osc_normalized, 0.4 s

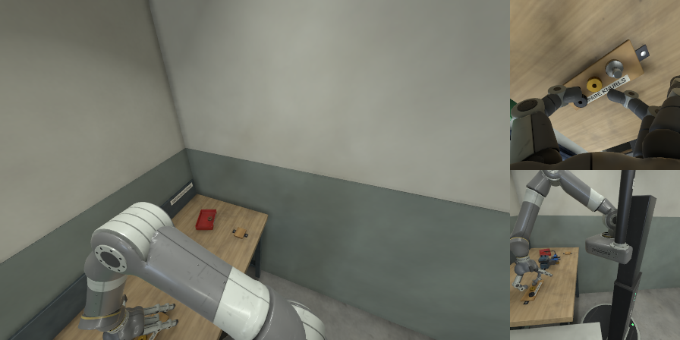R 385 416 47, 0 0 -100, 5 -100 0, 41, tips 0 -34 158, 30 125 157, 0 31 160, -30 125 157. Base. Camera 18 115 936, 73 -39 -56, -47 -88 0

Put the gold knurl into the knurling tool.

[-0.007, -0.005, -0.055, 0.000, 0.000, 0.000, 0.46, 0.000, 0.000, 0.000, 0.000, 0.000, 0.000, 0.000, 0.000, 0.000, 0.000, 0.000, 0.000, 0.000, 0.000, 0.000]
